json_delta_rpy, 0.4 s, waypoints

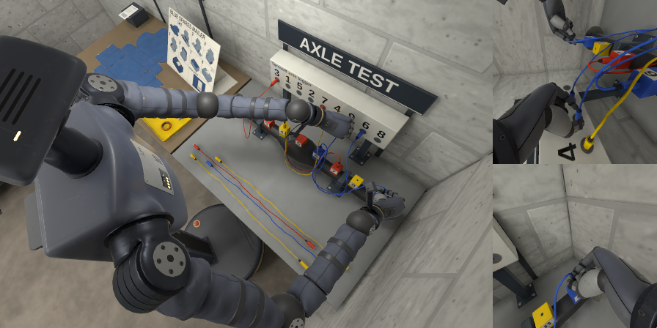R 691 -271 170, 43 52 -74, 81 -59 5, 0, tips 17 37 124, 16 53 125, 6 44 70, -10 40 62, -21 39 56. L 703 -21 230, 72 20 -67, -27 96 0, 10, tips 16 -29 124, 16 -65 126, 6 -43 71, -10 -41 62, -21 -40 56. Base. Camera 270 -334 1027, 7 42 -91, 88 -46 -14

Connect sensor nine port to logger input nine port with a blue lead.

{"right": {"position": {"x": -5.1, "y": -2.5, "z": -31.3}, "rotation": {"roll": -0.3, "pitch": 2.3, "yaw": 0.1}, "thumb": {"thumb_x": -2.2, "thumb_y": 6.7, "thumb_z": -1.9}, "index": {"index_x": 1.1, "index_y": -8.8, "index_z": -2.7}, "middle": {"middle_x": 0.1, "middle_y": 0.0, "middle_z": -4.1}, "ring": {"ring_x": 0.0, "ring_y": 1.0, "ring_z": -4.6}, "little": {"little_x": -0.1, "little_y": 1.3, "little_z": -2.6}}, "left": {"position": {"x": 1.1, "y": 0.5, "z": -1.0}, "rotation": {"roll": 0.0, "pitch": 0.1, "yaw": 0.0}, "grip": 0.12, "thumb": {"thumb_x": -1.0, "thumb_y": 1.0, "thumb_z": 0.0}, "index": {"index_x": 0.0, "index_y": 0.1, "index_z": 0.0}, "middle": {"middle_x": 0.1, "middle_y": -0.2, "middle_z": 3.7}, "ring": {"ring_x": 0.0, "ring_y": -0.1, "ring_z": 3.5}, "little": {"little_x": 0.0, "little_y": 0.0, "little_z": 2.0}}}
